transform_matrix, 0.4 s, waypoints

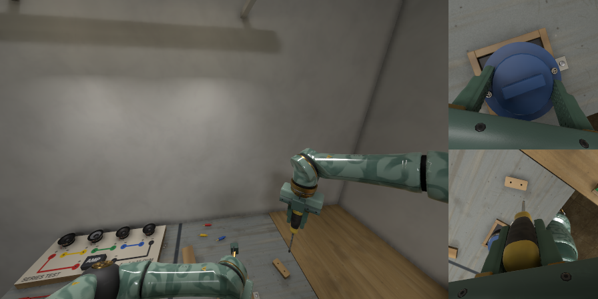R 553 -138 295, 3 -1 -100, -41 -91 0, 29. L 447 40 72, 39 -6 -92, -18 -98 -1, 71. Base. Camera 135 18 687, 92 18 -35, 20 -98 0
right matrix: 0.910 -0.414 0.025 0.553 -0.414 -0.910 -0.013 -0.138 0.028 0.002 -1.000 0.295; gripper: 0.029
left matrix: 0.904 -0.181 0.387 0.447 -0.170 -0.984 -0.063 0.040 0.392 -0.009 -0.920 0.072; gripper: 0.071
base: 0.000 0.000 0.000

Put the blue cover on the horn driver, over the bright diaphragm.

right matrix: 0.910 -0.414 0.025 0.553 -0.414 -0.910 -0.013 -0.138 0.029 0.002 -1.000 0.295; gripper: 0.000
left matrix: 0.904 -0.181 0.387 0.446 -0.170 -0.983 -0.062 0.040 0.392 -0.009 -0.920 0.068; gripper: 0.062
